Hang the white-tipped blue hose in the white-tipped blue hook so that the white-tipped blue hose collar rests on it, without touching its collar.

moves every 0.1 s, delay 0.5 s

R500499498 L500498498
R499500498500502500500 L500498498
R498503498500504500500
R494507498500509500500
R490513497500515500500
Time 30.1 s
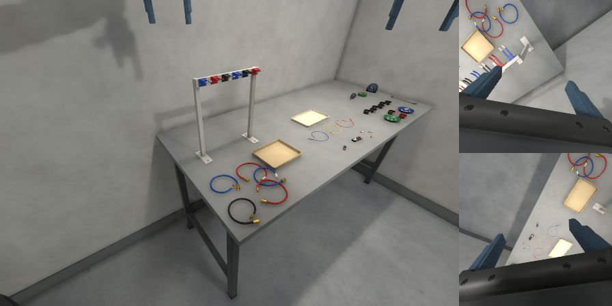C535 R621511402500600500403500523110e655477280 L456509429500600500403500523110e377477331

R486519496500520500500
R483523496501525500500e495500507
R480527495501529500500e493498508
R479527495500531501500e492498509
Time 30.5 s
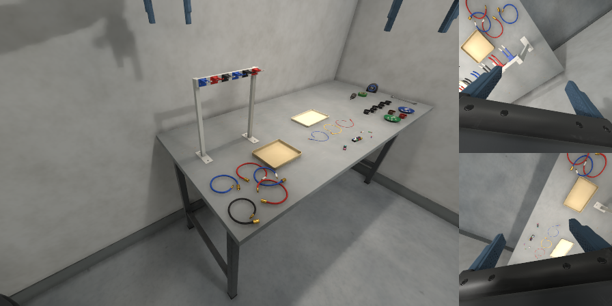C535 R620513402500600500405500530110e656477280 L456509429500600500403500523110e377477331

R478529495500532501500e494502512
R479529496500531500500e499512515
R480529496500531500500
R480529495500531501500
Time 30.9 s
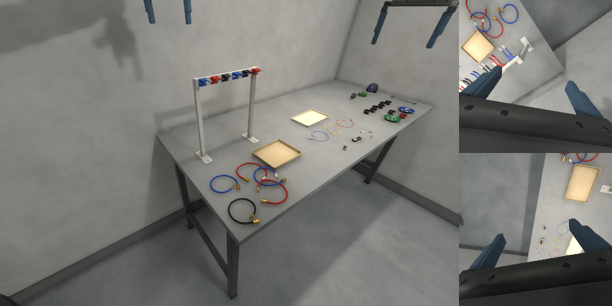C535 R613522400500600500420500560110e655475280 L456509429500600500403500523110e377477331

R479527495501531501500e497509515
R479528494501531500500e499514517
R480528495500530500500e495509517
R479529495500531500495e491505518
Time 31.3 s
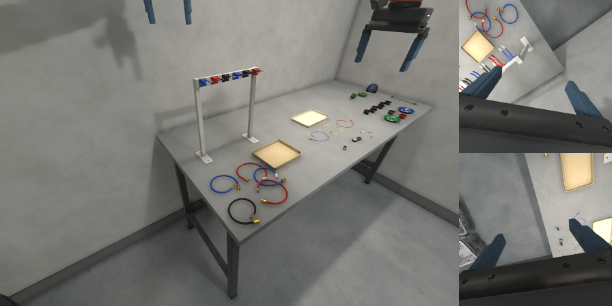C535 R604535399500600500456500590110e655477282 L456509429500600500403500523110e377477331

R479529496500531501500e492506518
R479530496500532501488e497516520
R480529495500531500500e497518521
R480529495500531500493
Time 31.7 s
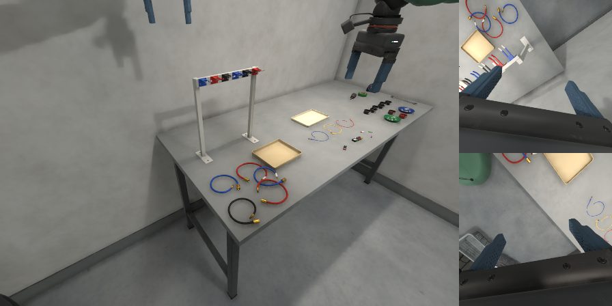C535 R594549397500600500504500600110e654479285 L456509429500600500403500523110e377477331

R479528495501531500500
R479527495501531500492e494514521
R479528495500531500500e494517522
R480530496500531501492e488510522
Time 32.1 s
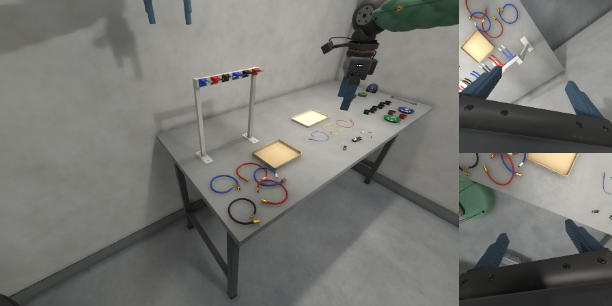C535 R585562396500600500549500587091e653482290 L456509429500600500403500523110e377476331

R479529496500531501500e489512522
R479528495500531500493e492518523
R480529495500531500500e488513522
R480528495501531500493e484509522 L501498498
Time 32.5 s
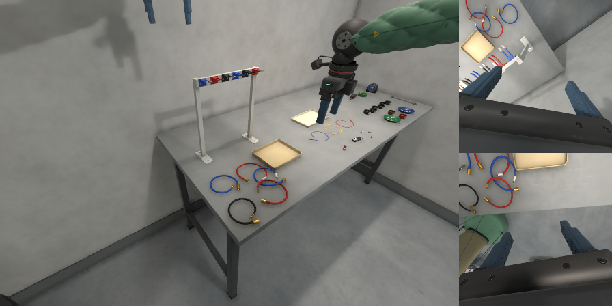C535 R577573394501600500579500562083e650484295 L456509429500600500403500523110e377477331

R479528495501531500500e484510522
R479528495500531501492e490521523
R479529496500531501500e492525524
R480529496500531500493
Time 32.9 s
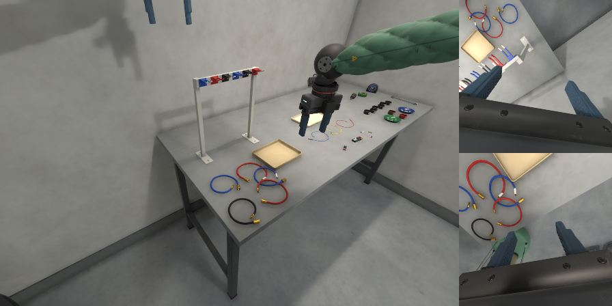C535 R568586393500600500598500521068e646487302 L456509429500600500403500523110e377476331

R481529496500531500500
R480529495500530500494e484518523
R483530496500528500500e491526522
R488532496500526500500e490524521
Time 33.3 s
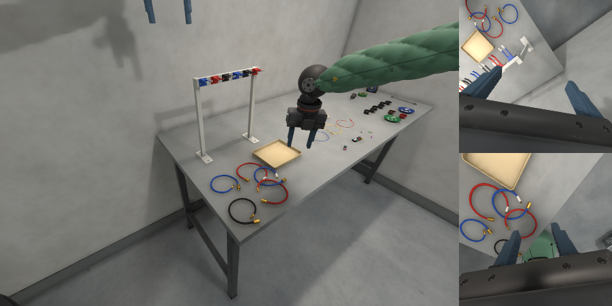C535 R559598391500600500597500476053e642492309 L456509429500600500403500523110e377476331

R493531498501523500500e494526518
R495532498501520500500e500534517
R498529498500516501500
R500524499500512501500
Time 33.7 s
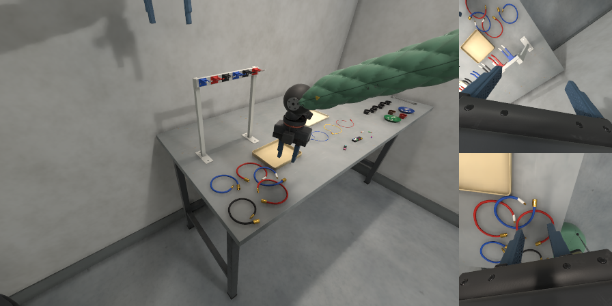C535 R551612390500600500578499437040e636497316 L456509429500600500403500523110e377476331

R500517499501508500500
R500511498500506500500
R501505498500503500500
R501501499
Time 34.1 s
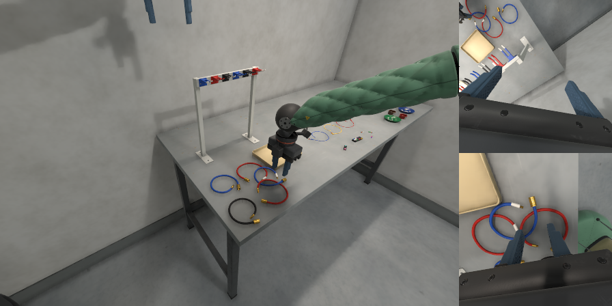C535 R548625389500600500556500417040e635506321 L457509429500600500403500523110e377476331

hold
hold
hold
hold
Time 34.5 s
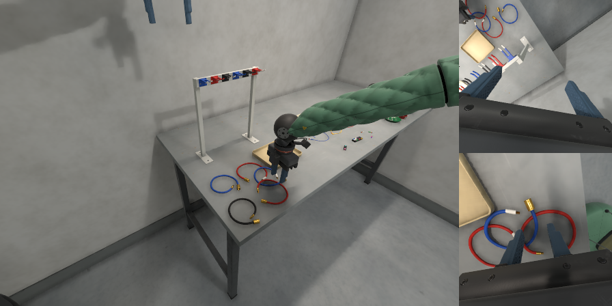C535 R548631389500600500548500412040e634508323 L456509429500600500403500523110e377476331

hold
R501497498
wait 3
R500501497500503500477e499511505
R499504496500506500500e502517505
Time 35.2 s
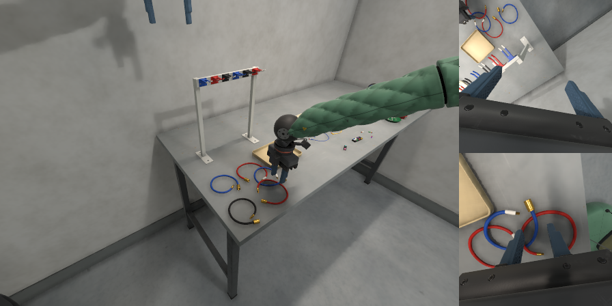C535 R548631389500600500548500413040e634508323 L456509429500600500403500523110e377476331

R497508496500510500500e503524507
R495511497500512500500e499521509
R494512497501513500500e493514510
R494511498501512500500e491511510
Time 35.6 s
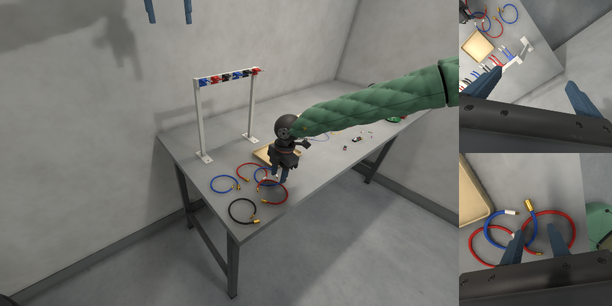C535 R548631389500600500547500412040e634509323 L456509429500600500403500523110e377476331

R496510498500508500500
R499508499500503500500
R503505499500498500500
R505502499500494500500
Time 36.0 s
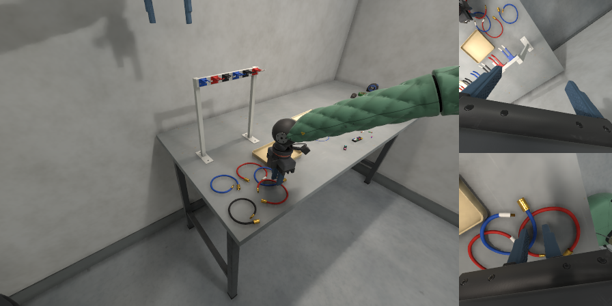C535 R546636388500600500532500405017e634514325 L456509429500600500403500523110e377476331

R507500500500492500500
R508499501500493500500
R505499500501496500500
R502499499
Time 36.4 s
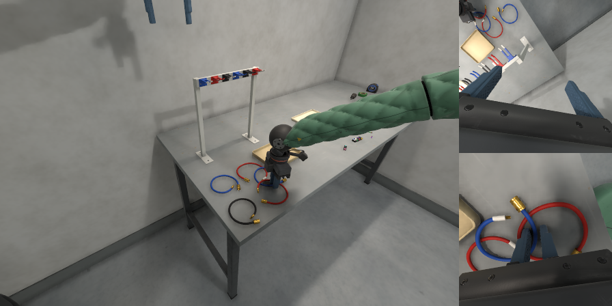C535 R546640388500600500527500404017e633516326 L456509429500600500403500523110e377476331

R500499499500499500500
R500498499500500500483
hold
hold
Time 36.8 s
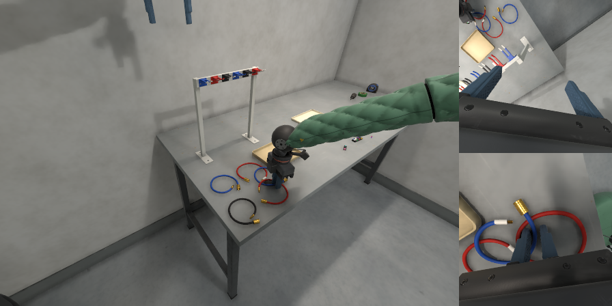C535 R548640389500600500536500407017e635517325 L456509429500600500403500523110e377476331

R501499499
hold
hold
hold
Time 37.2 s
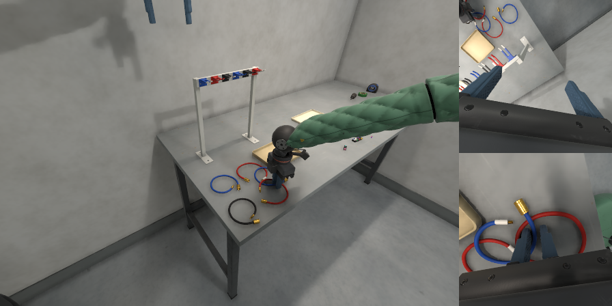C535 R548640388500600500536500407016e635517325 L456509429500600500403500523110e377476331

hold
R501496498
R501492497
R500487494
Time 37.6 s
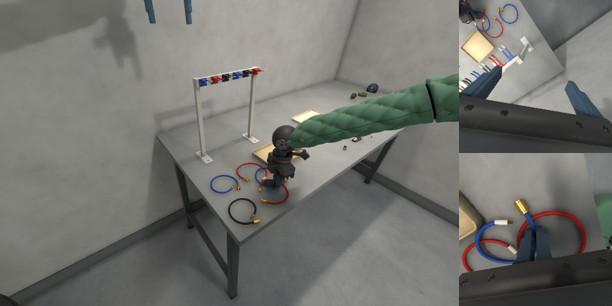C535 R548640389500600500536500407005e635517325 L456509429500600500403500523110e377476331

R500482491
R501477487
R501473483499500500500
R501470481500499498500
R501468481501499497500e498479492
R501464484502498495500
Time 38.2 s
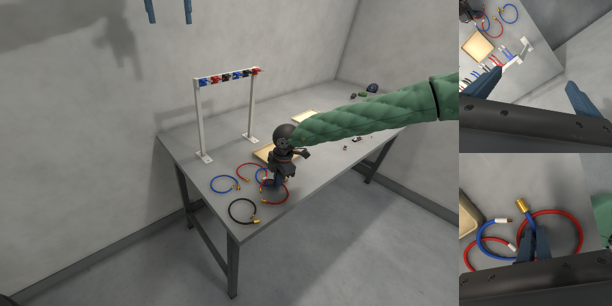C535 R548637387500600501536500407005e636514324 L456509429500600500403500523110e377476331

R501461487502496493500
R501462490503495492500
R501467494503495493500
R501475497502496495500
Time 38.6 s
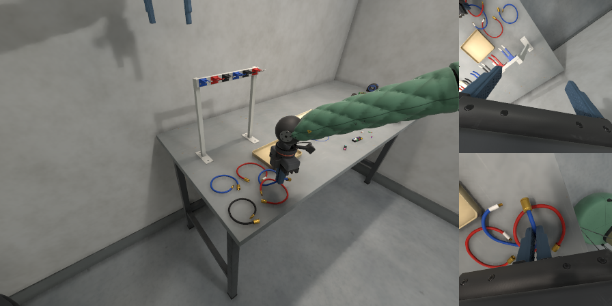C535 R548626380502600501537500407005e639505318 L456509429500600500403500523110e377476331

R501483498501497496500
R501491498501498498500
hold
hold
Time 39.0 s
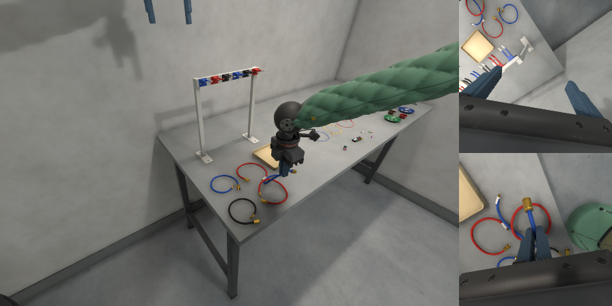C535 R548611376511599506542500409005e636493314 L456509429500600500403500523110e377476331

hold
hold
hold
hold
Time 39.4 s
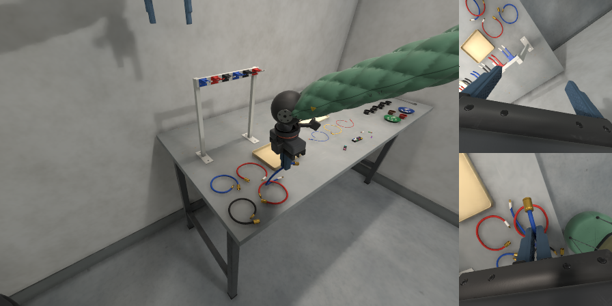C535 R549605376515599508545500411005e635490313 L457509429500600500403500523110e377476331

hold
hold
hold
hold
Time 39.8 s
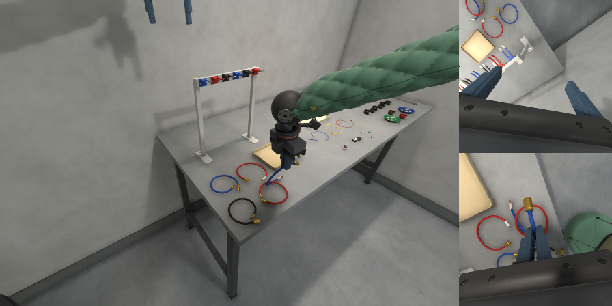C535 R549605376515599508545500411005e635490313 L456509429500600500403500523110e377476331

hold
hold
hold
hold
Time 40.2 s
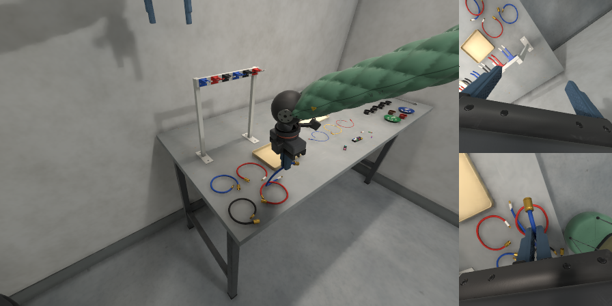C535 R549605376515599508545500411005e635490313 L456509429500600500403500523110e377476331

R498498496500498500500
R496497492500496500500e495501504
R492496486500493500500
R488495480500490500500
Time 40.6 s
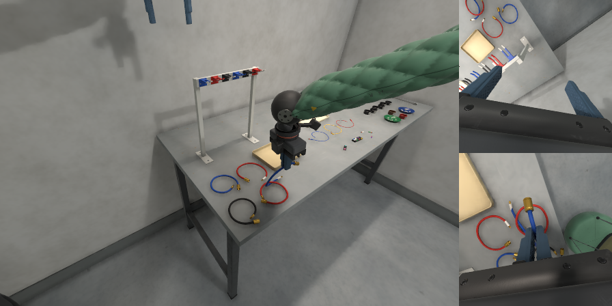C535 R549605376515599508545500411005e635490313 L456509429500600500403500523110e377476331

R484495475500487500500
R482494471500485500500
R482494473500486500500
R485495477500488500500e495499503
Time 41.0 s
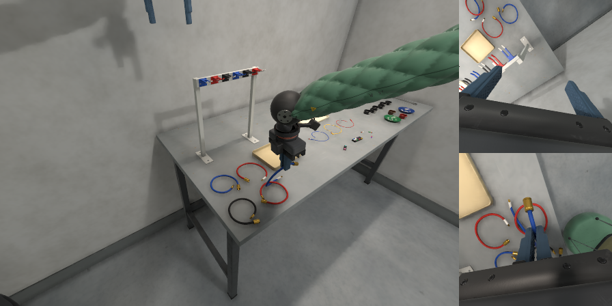C535 R547605374515598508549500413005e634488312 L456509429500600500403500523110e377476331

R490497483499491500500e496500503
R494497488499494501500
R497498494
R500499497500499500500
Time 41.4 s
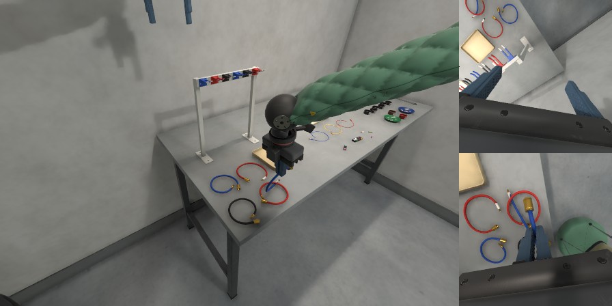C535 R541603363514598511565500424005e634486311 L456509429500600500403500523110e377476331

hold
hold
R500498499
hold
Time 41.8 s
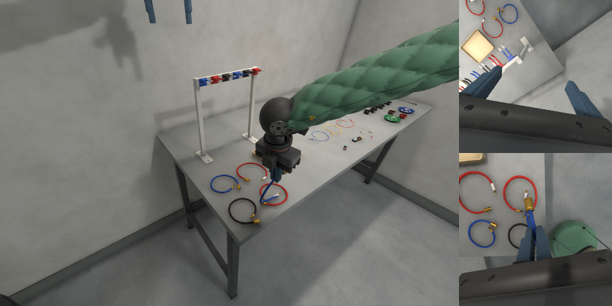C535 R537602358512599512573500432005e633485311 L457509429500600500403500523110e378476332

hold
hold
hold
hold
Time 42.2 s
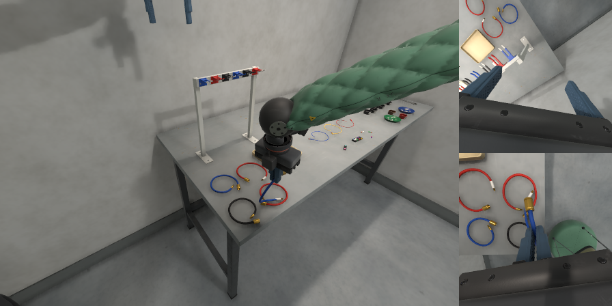C535 R536602357512599512573499432005e633485311 L457509429500600500403500523110e378476331

R501495499501500500500
R500490499
R500482500503498498500
R498474502504496497500
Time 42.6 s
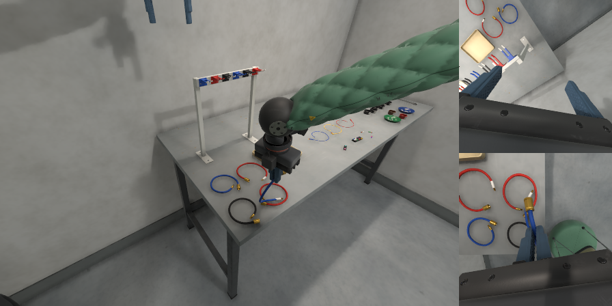C535 R536602357512599512573499432005e633485311 L457509429500600500403500523110e378476331

R495465506507493495500
R492460510509491493500e483476494
R487459516512487492500e477474495
R484463521514484491500e475478498
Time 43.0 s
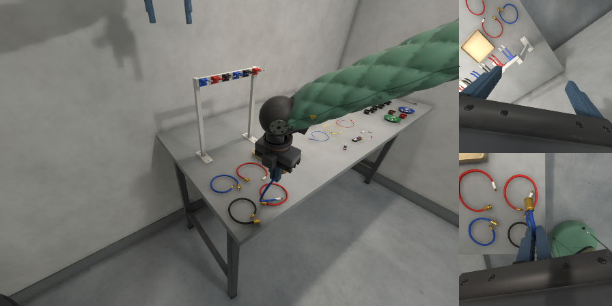C535 R536599358512598513573500432005e633483310 L457509429500600500403500523110e378476331

R482468524515482491500e476483500
R481474526516481492500e478488502
R480480526517481493500e482493505
R480484526517480494500e485498507
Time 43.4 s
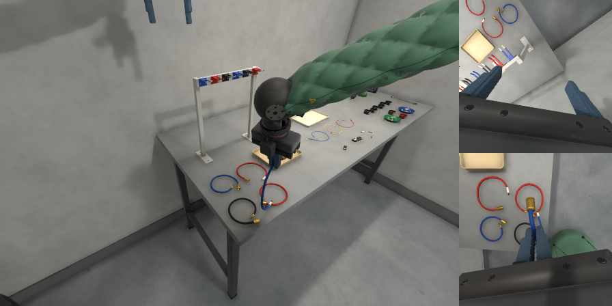C535 R533585361518595525581501441005e626472305 L456509429500600500403500523110e377476332

R480487526518480496500e490502509
R480489525518480497500e495507510
R479489525518480499500e501512512
R479490526518480500500e506519514
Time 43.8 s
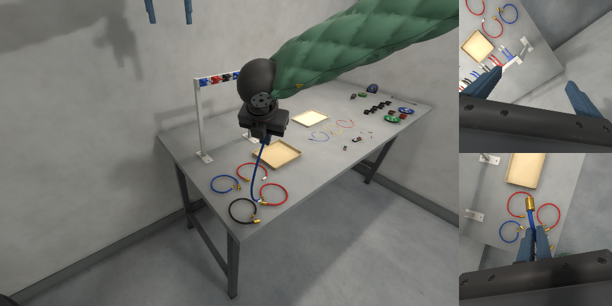C535 R526573372519585550593501464005e618465304 L457509429500600500403500523110e378476332

R480491526519479501500e512525517
R480492526519479502500e517533519
R480493525518480504500e522541521
R481495524516481505500e523547522
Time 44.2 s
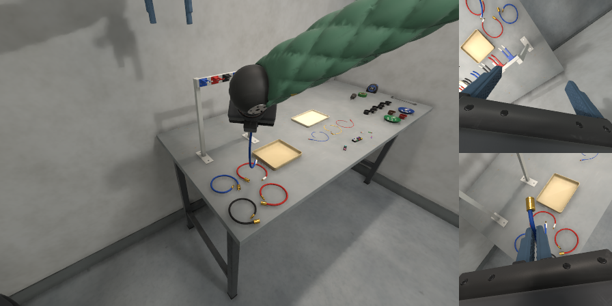C535 R517569383506569573600500492005e615465306 L457509429500600500403500523110e378476332

R486496517512486504500e519540518
R493497509507492503500e512527512
R495498504505494502500e509521509
R495497503504495502500e511527510
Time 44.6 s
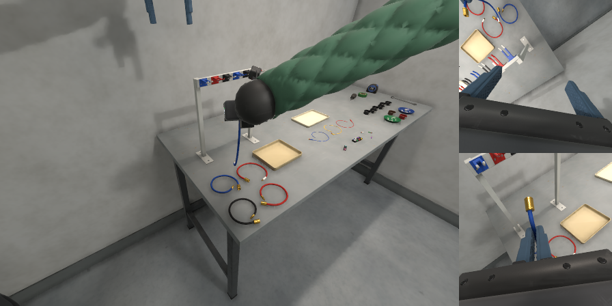C535 R507565394482548586598500521005e621476312 L457509429500600500403500523110e378476332

R496498504504496502500e514534512
R496499505503496502500e518543514
R493499504503495502500e523561517
R494498504504495502500e529581517
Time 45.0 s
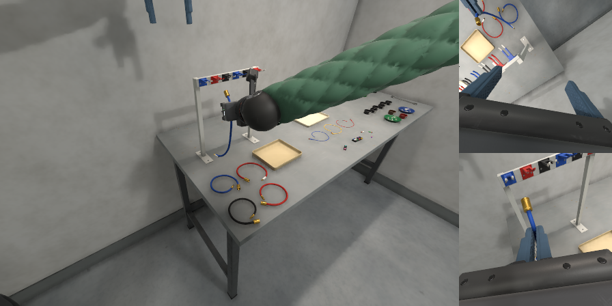C535 R501564401464534587593501538005e627486316 L457509429500600500403500523110e377476331

R497498505504496502500e528589514
R496497505504495502500e520592512
R495496506505495502500e514591509
R495497507505496502500e506587507
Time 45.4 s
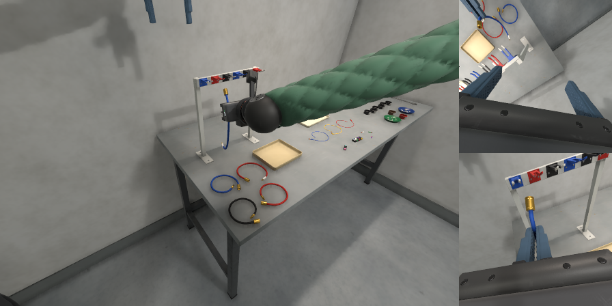C535 R499564403458529586590501543005e635502321 L457509429500600500403500523110e378476332

R495497507504496502500e501579504 Le507505507
R495497507504495503500e497569502
R495497509505496503500e495556501
R494498510505496503500e490548502
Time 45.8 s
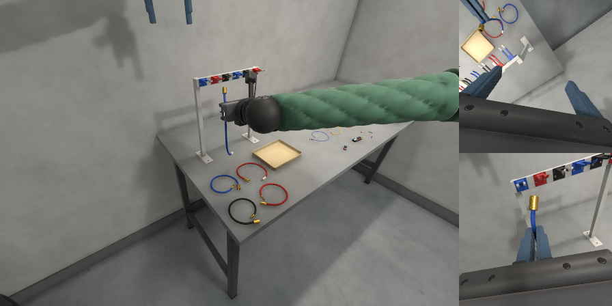C535 R496564405452524584587500549005e643537325 L457509429500600500403500523110e377476331

R493497509504496502500e489534503
R495497506e491520503
R497497502e493509503
Re496504502 L501498498
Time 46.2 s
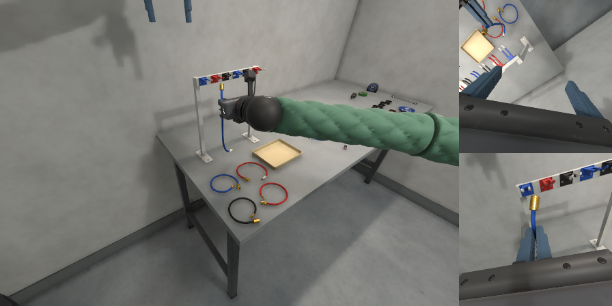C535 R494563410446517582583500555005e643563326 L457509429500600500403500523110e377476331

hold
hold
hold
hold
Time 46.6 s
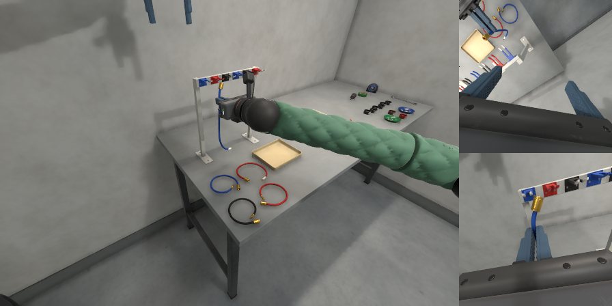C535 R492563413442514581581499558005e640573326 L456509429500600500403500523110e377477331

hold
hold
hold
hold
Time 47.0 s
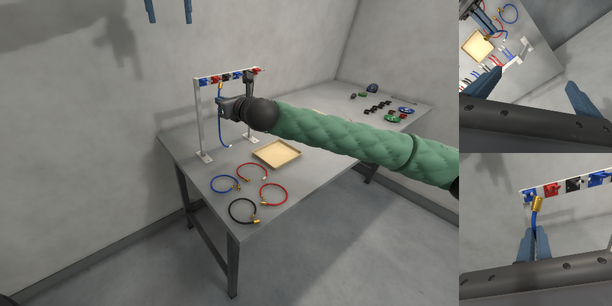C535 R492562413443514581581500558005e640572326 L457509429500600500403500523110e377476331

hold
hold
hold
hold
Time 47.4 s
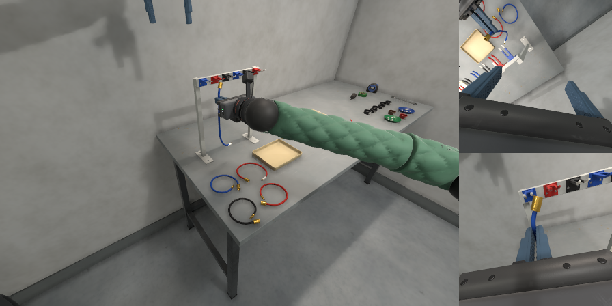C535 R492562413443514581581500558005e640572326 L457509429500600500403500523110e377476331

hold
hold
hold
hold
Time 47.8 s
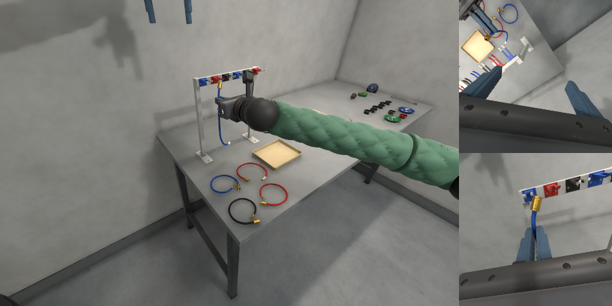C535 R492562413443514581581500558005e640572326 L457509429500600500403500523110e377477331

hold
hold
hold
hold
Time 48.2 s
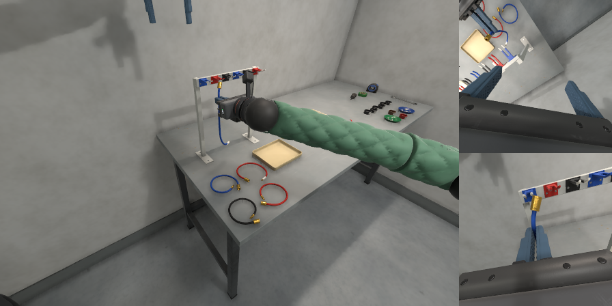C535 R492562413443514581581500558005e640572326 L457509429500600500403500523110e377477331

hold
hold
hold
hold
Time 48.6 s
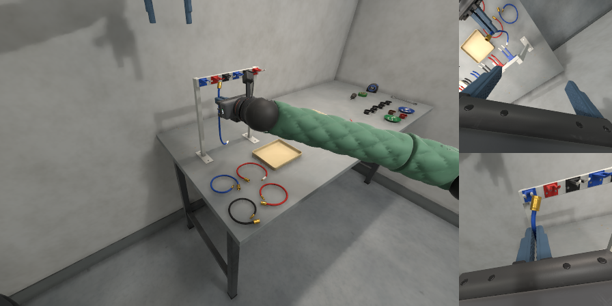C535 R492562413443514581581500558005e640572326 L457509429500600500403500523110e377477331

hold
hold
hold
hold
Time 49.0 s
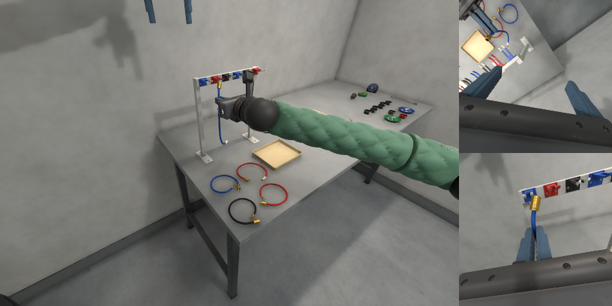C535 R492562413443514581581500558005e640572326 L457509429500600500403500523110e377477331

hold
hold
hold
hold
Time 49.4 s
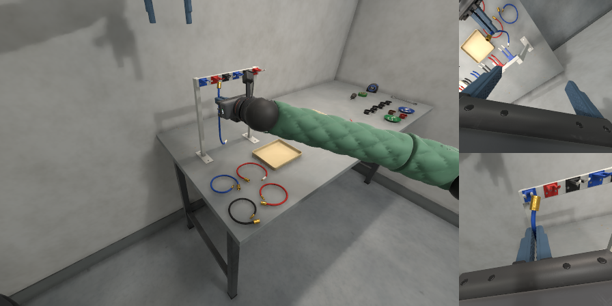C535 R492562413443514581581500558005e640572326 L457509429500600500403500523110e377477331

hold
hold
hold
hold
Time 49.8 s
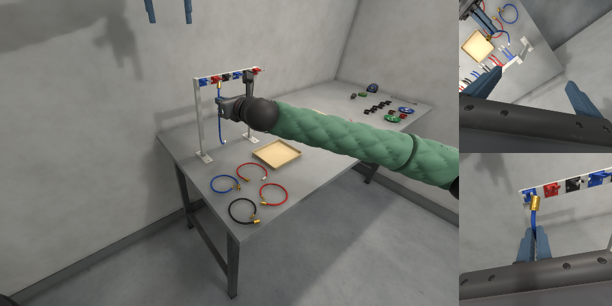C535 R492562413443514581581500558005e640572326 L457509429500600500403500523110e377477331

hold
hold
hold
hold
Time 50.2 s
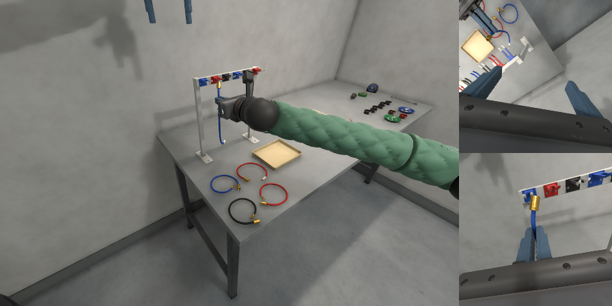C535 R492562413443514581581500558005e640572326 L457509429500600500403500523110e377477331

hold
hold
hold
hold
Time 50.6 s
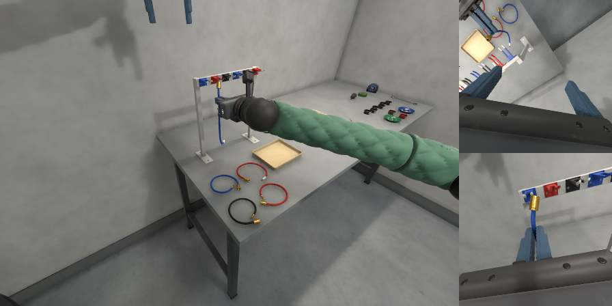C535 R492562413443514581581500558005e640572326 L457509429500600500403500523110e377477331

hold
hold
hold
hold
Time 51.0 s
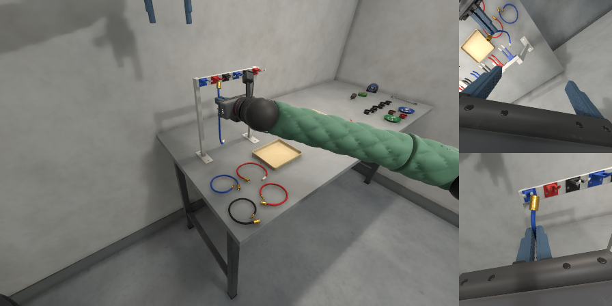C535 R492562413443514581581500558005e640572326 L457509429500600500403500523110e377477331

R499496501501499499500
R497492503502499498500
R495487507503499495500
R493485510504498494500
